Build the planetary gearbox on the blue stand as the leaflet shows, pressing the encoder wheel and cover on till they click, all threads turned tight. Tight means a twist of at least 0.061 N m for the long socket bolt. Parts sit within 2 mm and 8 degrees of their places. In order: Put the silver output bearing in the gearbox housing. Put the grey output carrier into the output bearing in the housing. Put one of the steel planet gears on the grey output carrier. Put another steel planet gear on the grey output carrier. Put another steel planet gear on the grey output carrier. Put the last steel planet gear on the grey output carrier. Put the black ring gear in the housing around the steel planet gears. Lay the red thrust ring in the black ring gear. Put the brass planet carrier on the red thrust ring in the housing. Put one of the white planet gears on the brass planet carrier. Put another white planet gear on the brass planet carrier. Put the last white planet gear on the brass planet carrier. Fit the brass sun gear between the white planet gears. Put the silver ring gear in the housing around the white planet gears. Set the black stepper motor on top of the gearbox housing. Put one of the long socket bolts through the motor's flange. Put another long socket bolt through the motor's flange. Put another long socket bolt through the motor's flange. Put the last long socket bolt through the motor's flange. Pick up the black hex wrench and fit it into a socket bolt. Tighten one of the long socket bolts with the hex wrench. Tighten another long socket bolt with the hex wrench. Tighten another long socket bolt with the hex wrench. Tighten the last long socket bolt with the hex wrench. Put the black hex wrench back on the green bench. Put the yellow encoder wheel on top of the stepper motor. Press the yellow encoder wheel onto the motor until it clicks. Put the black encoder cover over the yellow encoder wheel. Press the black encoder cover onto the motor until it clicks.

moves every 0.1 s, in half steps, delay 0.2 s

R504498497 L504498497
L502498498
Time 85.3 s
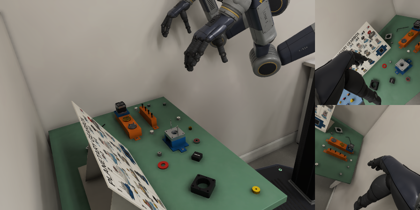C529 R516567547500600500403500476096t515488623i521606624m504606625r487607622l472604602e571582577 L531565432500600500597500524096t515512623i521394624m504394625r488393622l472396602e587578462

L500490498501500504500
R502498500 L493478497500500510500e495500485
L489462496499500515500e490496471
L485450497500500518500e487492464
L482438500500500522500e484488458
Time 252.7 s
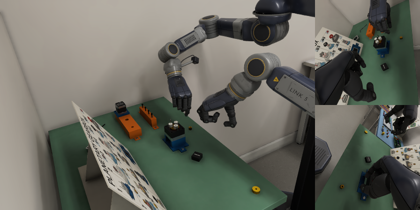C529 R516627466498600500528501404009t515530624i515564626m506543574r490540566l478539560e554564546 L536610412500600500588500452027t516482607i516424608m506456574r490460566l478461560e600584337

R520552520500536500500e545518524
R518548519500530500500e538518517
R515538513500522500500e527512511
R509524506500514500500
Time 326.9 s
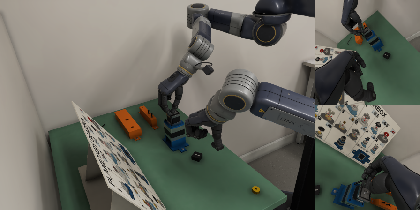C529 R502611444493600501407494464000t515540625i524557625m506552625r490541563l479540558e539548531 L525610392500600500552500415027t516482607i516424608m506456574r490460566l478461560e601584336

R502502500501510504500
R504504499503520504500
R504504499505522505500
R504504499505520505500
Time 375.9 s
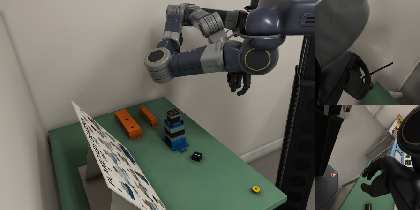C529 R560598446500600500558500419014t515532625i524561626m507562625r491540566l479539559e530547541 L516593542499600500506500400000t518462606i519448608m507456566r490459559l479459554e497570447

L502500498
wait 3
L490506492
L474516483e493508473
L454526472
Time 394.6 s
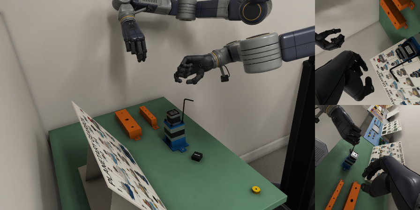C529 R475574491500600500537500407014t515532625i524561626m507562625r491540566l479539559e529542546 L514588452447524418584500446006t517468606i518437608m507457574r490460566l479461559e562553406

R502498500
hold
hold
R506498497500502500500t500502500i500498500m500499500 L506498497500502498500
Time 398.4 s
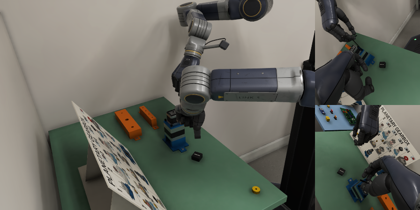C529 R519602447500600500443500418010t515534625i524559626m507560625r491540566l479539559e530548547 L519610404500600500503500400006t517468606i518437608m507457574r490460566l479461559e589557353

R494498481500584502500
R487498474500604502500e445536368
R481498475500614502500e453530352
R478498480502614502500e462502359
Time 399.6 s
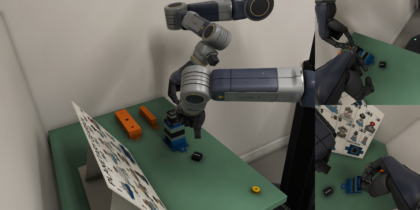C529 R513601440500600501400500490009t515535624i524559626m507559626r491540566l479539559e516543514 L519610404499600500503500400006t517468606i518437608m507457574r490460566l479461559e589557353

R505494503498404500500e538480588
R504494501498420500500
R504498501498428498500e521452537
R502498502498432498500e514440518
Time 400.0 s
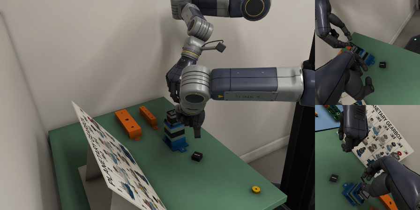C529 R513599441500600501434501425009t515535624i524559626m507559626r491540566l479539559e523537537 L519609404499600500503500400006t517468606i518437608m507457574r490460566l479461559e589557353

R498496502498436500500
R500496502498438500500
R502498502498438500500
R500498502498430500500
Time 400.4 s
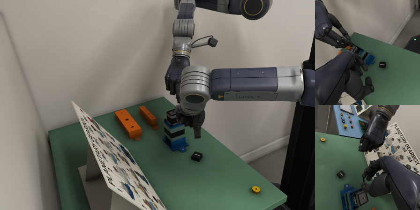C529 R514599441500600501478501402009t515535624i524559626m507559625r491540566l479539559e526529542 L519610404500600500503500400006t517468606i518437608m507457574r490460566l479461559e589557353

R502500502500418500500e482560469
R503500504500410500500 Le496498501
R502498502500398500500
R500498502500388500500e461518404 L504498499500500500500
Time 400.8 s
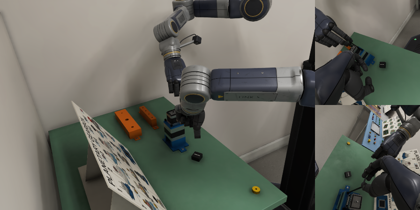C529 R513600442500600500533500405009t515535624i524559626m507559625r491540566l479539559e525541540 L519610404500600500503500400006t517468606i518437608m507457574r490460566l479461559e589557353

R500500502500382500500
R498498502500386502500e470492388
R500500500502402502500
R500498500502424502500 L502498500
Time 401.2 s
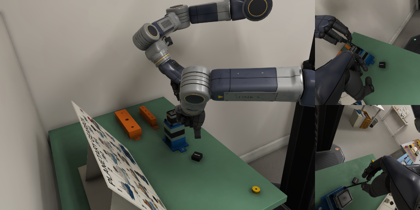C529 R513599442500600499592499460009t515535624i524559626m507559625r491540566l479539559e518546522 L519610404500600500503500400006t517468606i518437608m507457574r490460566l479461559e589557353

R500498502502456502500e495486454
hold
hold
L502498502
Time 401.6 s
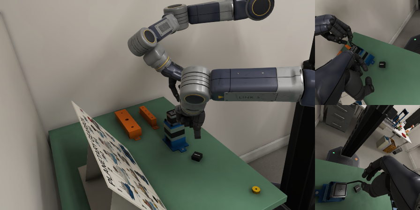C529 R513599442500600500600500506009t515535624i524559626m507559625r491540566l479539559e515543507 L519610403500600500503500400006t517468606i518437608m507457574r490460566l479461559e589556353

R502502500
R502506502500498500500
R504512501
R504516501
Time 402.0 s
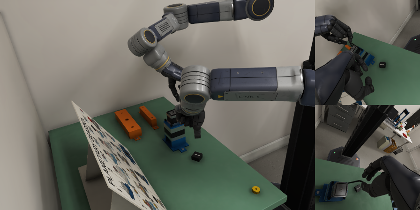C529 R512599443500600500600500506009t515535624i524559626m507559625r491540566l479539559e515543506 L519609404500600500503500400006t517468606i518437608m507457574r490460566l479461559e589556353

R502516502500504502500
R504510501500528502500
R504504501500558500500e506510550
R498500502500588500500
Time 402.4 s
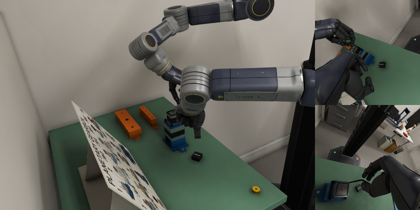C529 R513603443500600500600500503009t515535624i524559626m507559625r491540566l479539559e515545507 L519610403500600500503500400006t517468606i518437608m507457574r490460566l479461559e589556353

R492498502500608500500e523512597
R486496503498616500500e533508606
R483498505498618500500e538498601
R482498510498614500500t500500501e540484590
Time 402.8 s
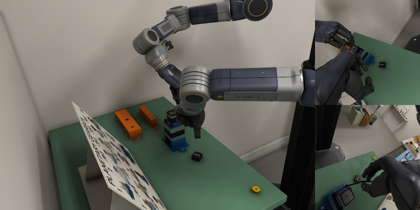C529 R511603443500600501579501439010t515534624i524559626m507559626r491540566l479539559e518547522 L519609404500600500503500400006t517468606i518437608m507457574r490460566l479461559e589556353

R484498511498608502500e535452573
R490498512498594502500e526434550
R494498511498576500500t500501500e518428527
R496498511498566500500m499500500e510434508
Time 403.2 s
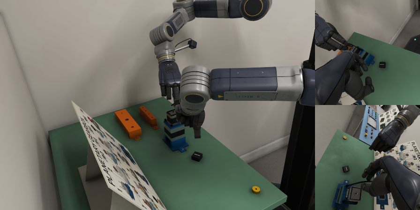C529 R507603445500600501508501400010t515534625i524559626m507559626r491540566l479539559e526542541 L519610404500600500503500400006t517468606i518437608m507457574r490460566l479461559e589556353

R498498513500564500500m499500499e508470509
R503498514500564500500t500501499e506514511
R503500514500564500500e501534504
R500498512500566500500e492530491
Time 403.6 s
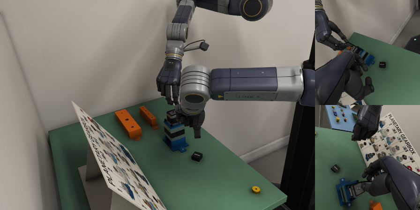C529 R506603448500600501459501409010t515534625i524559626m506560625r491540566l479539559e529530546 L519610404500600500503500400006t517468606i518437608m507457574r490460566l479461559e589556353

R502498512500574500500e482532481
R507500515500586502500e471532459 Le498496502
R509500517500598502500e461530436
R513500516500608502500e453534405
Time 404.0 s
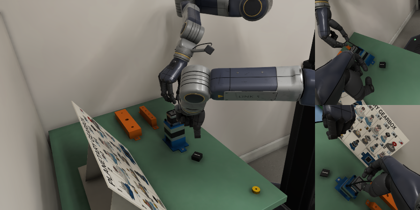C529 R506603451501600500419501442010t515534624i524559626m506560625r491540566l479539559e528537545 L519609404500600500503500400006t517468606i518437608m507457574r490460566l479461559e589556353

R519498513502610500500m501499501e454536391
R520500510502596500500e466528399
R518498507502566500500e480512429
R513496504504508499500e495494483
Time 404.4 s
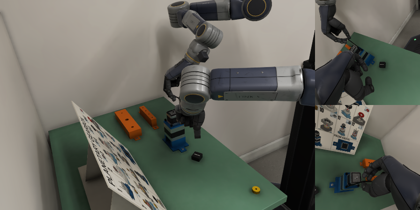C529 R509603454500600499401500516010t515534624i524559626m506560626r491540566l479539559e519544529 L519610404500600500503500400006t517468606i518437608m507457574r490460566l479461559e589556353

R508492500504452499500m500499499e508474541
R507486503502412500500e528458588
R507482503500394500500e547454613
R507486503500392500500m500501500e561460614 Le494498503
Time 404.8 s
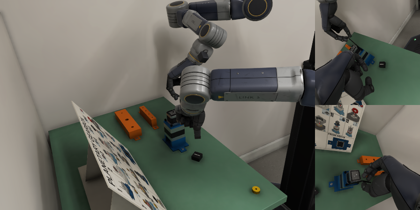C529 R511602454500600500400500509009t515534624i524559626m507559625r491540566l479539559e518543525 L519610403500600500503500400006t517468606i518437608m507457574r490460566l479461559e589556353

R507490503500398500500e562462598
R506496501500410498500e552464567
R504496501498426498500
R502498502498436500500e525470524
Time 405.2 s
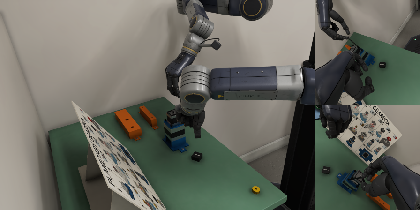C529 R512599455500600501422501437009t515535624i524559626m507559625r491540566l479539559e529534547 L519609404500600500503500400006t517468606i518437608m507457574r490460566l479461559e589556353

R502496502498438500500
R502498502498438500500
R500498500498440500500e498526502
R500498502498438500500
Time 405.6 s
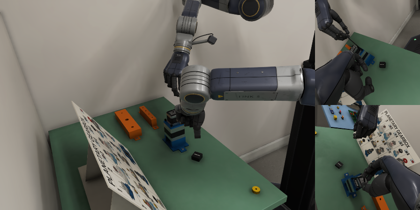C529 R513600455500600501461501408009t515535624i524559626m507559625r491540566l479539559e535527553 L519609404500600500503500400006t517468606i518437608m507457574r490460566l479461559e589556353

R502498502500434500500
R502498502500420500500e474562472
R503500504500404500500
R503500504500392500500e447532427
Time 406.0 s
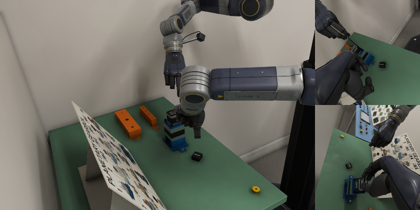C529 R512599456500600500509500400009t515535624i524559626m507559625r491540566l479539559e535536554 L519610404500600500503500400006t517468606i518437608m507457574r490460566l479461559e588556353

R500498502502386500500
R498498500502382502500e440500394
R500500502502382502500
R500498502502398500500e463484405
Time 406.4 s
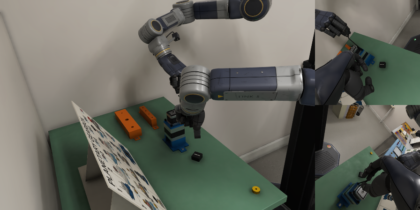C529 R512599456500600500578500438009t515535624i524559626m507559625r491540566l479539559e525544540 L519610404500600500503500400006t517468606i518437608m507457574r490460566l479461559e588556353

R500498500502420500500
R498498500502450502500
hold
hold
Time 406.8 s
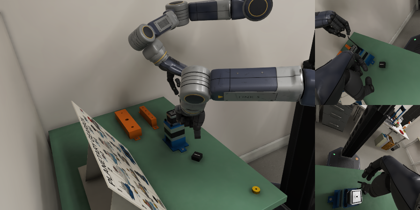C529 R511599456501600500600499502009t515535624i524559626m507559625r491540566l479539559e517542521 L519610404500600500503500400006t517468606i518437608m507457574r490460566l479461559e589556353

hold
R501506504500498502500
R501512504500494502500
R502516502
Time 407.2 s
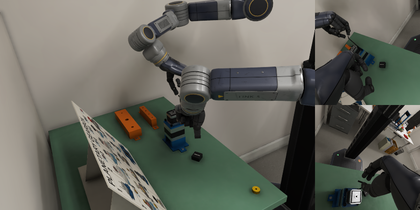C529 R511599457500600500600500506009t515535624i524559626m507559625r491540566l479539559e516542519 L519609404500600500503500400006t517468606i518437608m507457574r490460566l479461559e589556353

R502516500500504500500
R502510500500530500500e506510519
R504504499500560500500e513510544
R512500500498588500500e525510575
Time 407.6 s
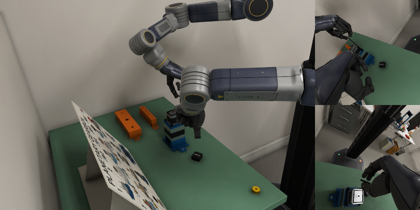C529 R511603457500600500600500504009t515535624i524559626m507559625r491540566l479539559e516544519 L519610403500600500503500400006t517468606i518437608m507457574r490460566l479461559e589556353

R522498498498608500500e542512602
R527498495498616500500e551506602
R529498490500616500500e555496593
R526496485498608500500m499499500e549484572
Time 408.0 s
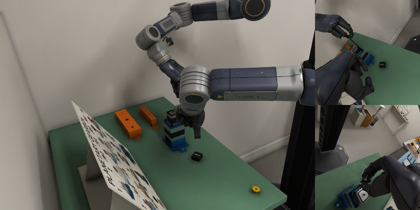C529 R514603456499600501579501439010t515535624i524559626m507560625r491540566l479539559e522545534 L519610404500600500503500400006t517468606i518437608m507457574r490460566l479461559e589556353

R520496480498598502500t500500501e534458548
R517498480498584500500e517432523
R513498483498568500500e502420498
R509500484498558500500e495430487
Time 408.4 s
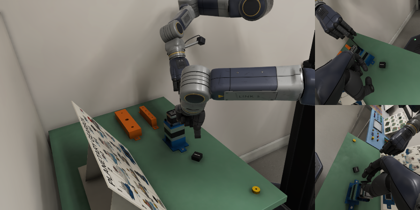C529 R518603453500600501514501401010t515534625i524559626m506560625r491540566l479539559e532541550 L519610404500600500503500400006t517468606i518437608m507457574r490460566l479461559e589556353

R509500484498554500500e491468483
R509498486500554500500t501500499e487506486
R505496485500558500500
R501498484500564502500m501499500
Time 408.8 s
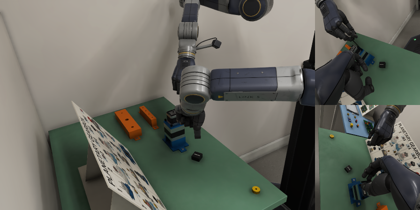C529 R520603450500600501471501404010t515534625i524559626m506559625r491540566l479539559e532527549 L519609404500600500503500400006t517468606i518437608m507457574r490460566l479461559e588556353

R497498482498566502500
R494498479498576502500t500501500e459552437
R489500478500594500500e447548394
R483498475500608500500m500500499e445542366
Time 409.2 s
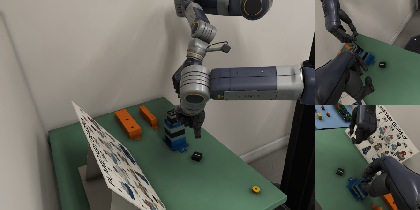C529 R519603446500600500430500429011t515533624i524559626m507559626r491540566l479539559e527536544 L519610404500600500503500400006t517468606i518437608m507457574r490460566l479461559e589555353

R477498478502616502500e455538356
R479500486502612502500t500501499e473528365
R482500493502594500500m499499500e485494395
R487498498502556500500e492462436
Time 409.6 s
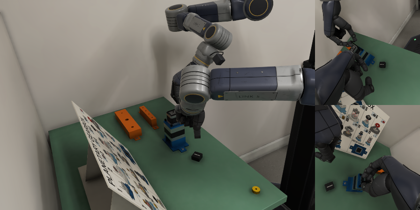C529 R515603441500600499400500500010t515534624i524559626m507560625r491540566l479539559e517546519 L519610403500600500503500400006t517468606i518437608m507457574r490460566l479461559e588556353

R494494501502496502500t500501500e496456493
R502490502502442500500e501460549
R505482503502406500500e511460589
R507480503500390500500t500500501e525464615
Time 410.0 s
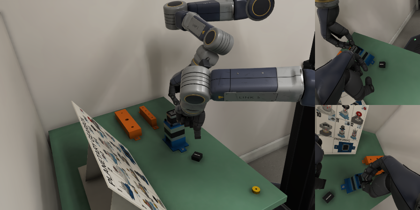C529 R512603440500600500402500522009t515535624i524559626m506559625r491540566l479539559e515541506 L519610403500600500503500400006t517468606i518437608m507457574r490460566l479461559e589556353

R507486505500388500500e536470621
R507492505500396500500m500501500e541474604
R504496501498410498500e537472574
R504498501498424498500
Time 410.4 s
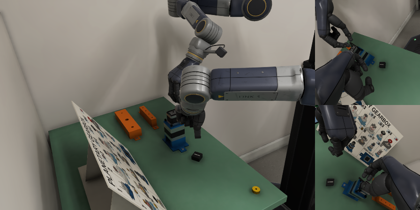C529 R513600441500600501416500446009t515535625i524559626m506559625r491540566l479539559e519533528 L519609404500600500503500400006t517468606i518437608m507457574r490460566l479461559e589556353

R502498502498432500500
R500498502498436500500
R500498502498438498500
R500498502500440500500e499526504
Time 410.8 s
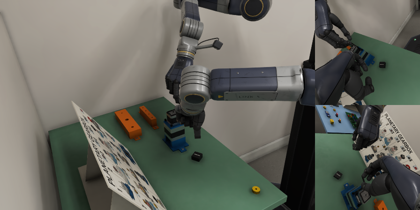C529 R514600441499600501458501409010t515535625i524559626m506560625r491540566l479539559e526527540 L519610404500600500503500400006t517468606i518437608m507457574r490460566l479461559e589556353

R502498502500440500500
R502498502500430500500
R503498504500418500500e482566473
R503498504500408500500
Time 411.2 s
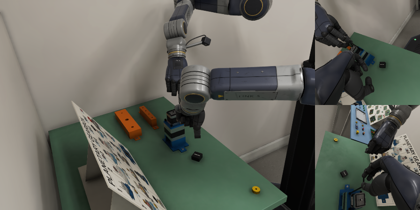C529 R513600442500600501502501400009t515535625i524559626m506560625r491540566l479539559e526532542 L519609404500600500503500400006t517468606i518437608m507457574r490460566l479461559e589556353

R502498502500396500500e465534425
R500500502500386500500
R500500502500382500500e462502387
R500500502502386500500
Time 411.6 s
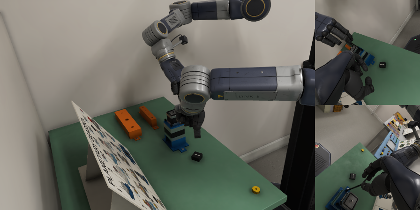C529 R513599443500600500568500427009t515535625i524559626m506560625r491540566l479539559e521543533 L519609404500600500503500400006t517468606i518437608m507457574r490460566l479461559e589556353

R498498500502404502500e480488398
R500498500502428502500
R500498502502460502500
hold
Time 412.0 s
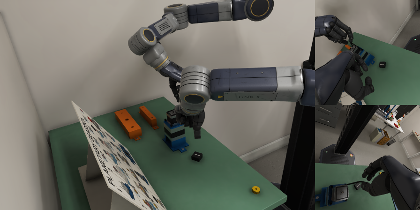C529 R513600443501600499600499494009t515535625i524559626m506560625r491540566l479539559e515543512 L519609403500600500503500400006t517468606i518437608m507457574r490460566l479461559e589556353

R501500504500498502500
R502500502
hold
hold
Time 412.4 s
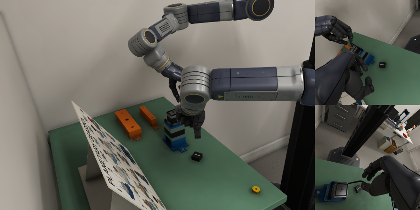C529 R513600443500600500600500506009t515535625i524559626m506560625r491540566l479539559e515543507 L519610404500600500503500400006t517468606i518437608m507457574r490460566l479461559e589556353

R504504497500494500500
R504510497500490500500
R504516499
R504516501500504500500
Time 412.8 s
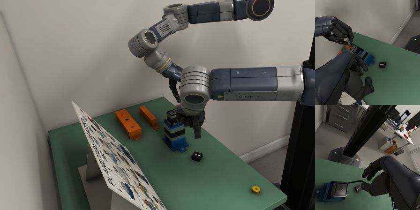C529 R513600443500600500600500509009t515535625i524559626m506560625r491540566l479539559e515543506 L519610404500600500503500400006t517468606i518437608m507457574r490460566l479461559e589556353

R504510501500532502500e503506526
R502502502500562502500e507504556
R498498502500590500500
R491498504498610500500e522512600
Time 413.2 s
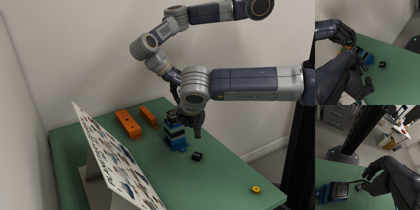C529 R513603442499600501600501494009t515535625i524559626m506560625r491540566l479539559e515545508 L519609403500600500503500400006t517468606i518437608m507457574r490460566l479461559e589556353

R485498505498618500500e531504608
R481498508498618500500m500499500e536492599
R482498510498614500500t500500499e537476586
R484498511498608500500m501499500e534456569
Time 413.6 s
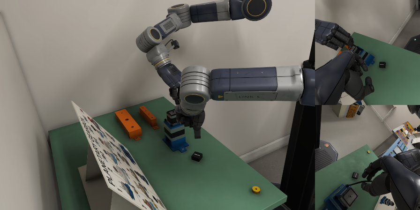C529 R510603443500600501564501423010t515535625i524559626m506560625r491540566l479539559e519546528 L519610404500600500503500400006t517468606i518437608m507457574r490460566l479461559e589556353

R490498510498590500500t500500499e525438546
R496498511498570502500e517426523
R496498511500560502500e509422502
R496498511500558500500e505438493
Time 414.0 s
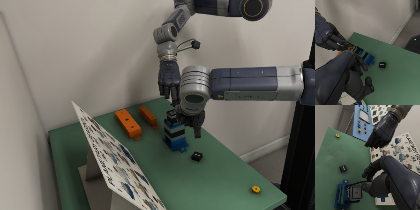C529 R507603445500600500496500400010t515534624i524559626m507560626r491540566l479539559e526537543 L519609404500600500503500400006t517468606i518437608m507457574r490460566l479461559e589556353

R500498510500558500500m499499499e504474501
R504500511500558500500e502526510
R502500512498558500500t501501501e501564514
R500498512498560502500m500499500e496562503
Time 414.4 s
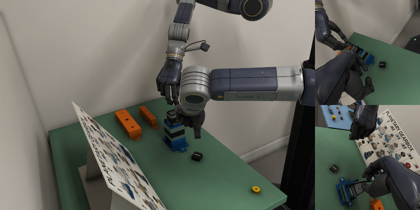C529 R506603448500600501455501411010t515534624i524559626m506559625r491540566l479539559e528524544 L519610404500600500503500400006t517468606i518437608m507457574r490460566l479461559e589556353

R503498514500574502500
R507498515502588500500
R511498514500600500500
R517500515500612502500t500501499e450536404
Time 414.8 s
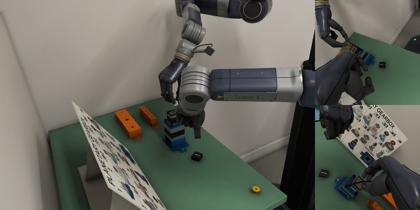C529 R506603451500600500417500444010t515534625i524559626m506559625r491540566l479539559e528536545 L519609404500600500503500400006t517468606i518437608m507457574r490460566l479461559e588557353

R519500513502608502500e456534388
R518500509502592500500e467516405
R515500505502550500500e482492440
R511494502504490499500m500500501e497472496
